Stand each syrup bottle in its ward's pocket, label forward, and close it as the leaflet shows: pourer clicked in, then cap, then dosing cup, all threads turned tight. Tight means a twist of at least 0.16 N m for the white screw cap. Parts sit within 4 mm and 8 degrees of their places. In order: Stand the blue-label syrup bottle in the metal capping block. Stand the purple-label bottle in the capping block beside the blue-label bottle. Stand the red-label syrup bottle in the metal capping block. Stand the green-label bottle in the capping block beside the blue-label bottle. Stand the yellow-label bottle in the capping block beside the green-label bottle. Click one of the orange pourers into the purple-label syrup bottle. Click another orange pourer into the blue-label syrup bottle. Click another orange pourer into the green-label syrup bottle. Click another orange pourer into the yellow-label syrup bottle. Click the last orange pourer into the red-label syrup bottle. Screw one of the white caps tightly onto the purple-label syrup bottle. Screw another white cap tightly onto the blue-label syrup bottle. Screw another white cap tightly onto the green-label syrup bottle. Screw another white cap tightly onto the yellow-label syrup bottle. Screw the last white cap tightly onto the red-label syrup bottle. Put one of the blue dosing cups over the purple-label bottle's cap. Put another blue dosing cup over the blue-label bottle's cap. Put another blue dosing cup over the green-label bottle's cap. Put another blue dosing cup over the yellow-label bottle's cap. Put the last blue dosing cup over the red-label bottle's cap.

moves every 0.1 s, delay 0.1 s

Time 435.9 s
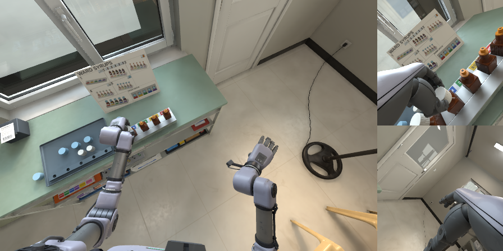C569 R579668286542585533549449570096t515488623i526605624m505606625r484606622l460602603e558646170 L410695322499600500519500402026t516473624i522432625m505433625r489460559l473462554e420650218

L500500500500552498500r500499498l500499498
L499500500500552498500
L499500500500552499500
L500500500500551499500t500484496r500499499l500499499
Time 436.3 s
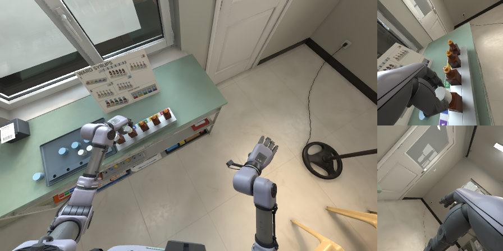C569 R579668286542585533549449570096t515488623i526605624m505606625r484606622l460602603e558646170 L410695322498600500446499416026t516474624i522432625m505433625r488458556l472461552e401643221

L500500500499551498500
L500500500499552498500
L500500501499552498500
L501500501499552499500
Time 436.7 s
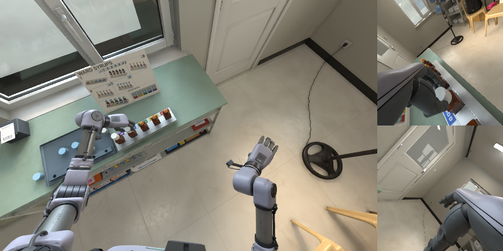C569 R579668286542585533549448570096t515488623i526605624m505606625r484606622l460602603e557646170 L409696322499600501403499475026t515474624i522433625m505433625r488458556l472460551e397637237

L501500501499551500500
L501500500499548500500
L501499500499531499500
hold
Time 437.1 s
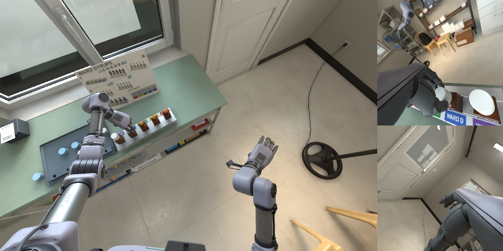C569 R579668286542585533549448570096t515488623i526605624m505606625r484606622l460602603e557646170 L409696322500600501410500543026t515474624i522433625m505433625r488458556l472460551e409633259

hold
hold
Lt502484496i499509498m500507497
L501499500499499500500t501492498i500504499m500503499
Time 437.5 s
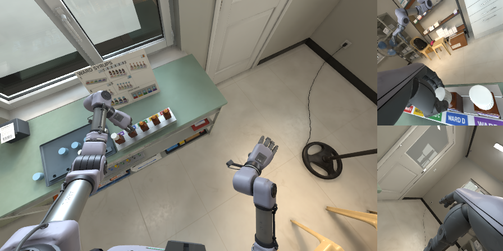C569 R579668286542585533549449570096t515488623i526605624m505606625r484606622l460602603e557646170 L409696322500600500412500547026t515474624i522433625m505433625r488458556l472460551e411631262

L501500500500497500500t500501500i500500499m500500501
L500500500500496500500i500499500m500499500
L499500499500494500500
L500500500500484500500t500501500i500499500m500499499
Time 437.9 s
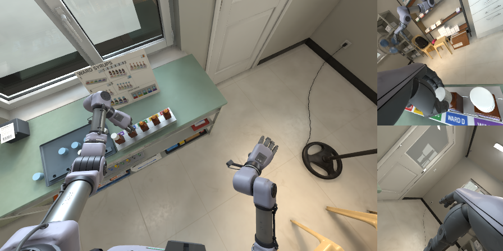C569 R579668286542585533549449570096t515488623i526605624m505606625r484606622l460602603e558646170 L410695322500600500410500543030t515476624i522431625m505432626r488458556l472460551e411632261

L500500500500471500500i500499500m500498500
L500501499500459500500t500504500i500496500m500496500
L500500499500450500500t500504500
L501500499501446499500t500503500i500498500m500497500r500501502l500501501
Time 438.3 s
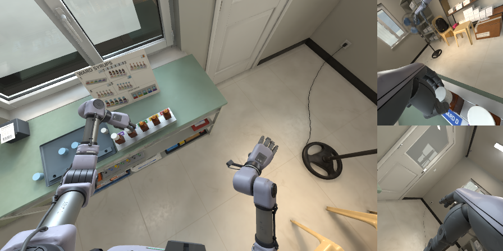C569 R579668286542585533549449570096t515488623i526605624m505606625r484606622l460602603e558646170 L410696322499600500400499497035t515478624i523428625m505429625r488458556l472460551e403635250

L501500500501446499500t500501500r500501505l500501504
L501500500501445499500r500501505
L501500500501446499500r500501506l500501505
L502500500502446500500r500501505l500501504
